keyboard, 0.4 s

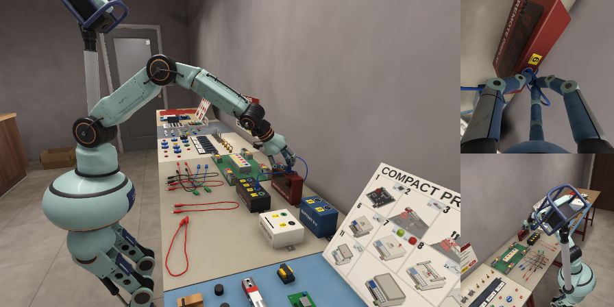R 227 352 884, 60 78 16, 74 -62 26, 10, tips 0 -20 147, 6 4 143, -12 4 145. Base. Camera 499, 0 33 94, 100 1 0

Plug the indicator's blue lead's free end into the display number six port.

> r1 z17 thumb 0 -4 0 index 18 9 5 middle -15 11 4
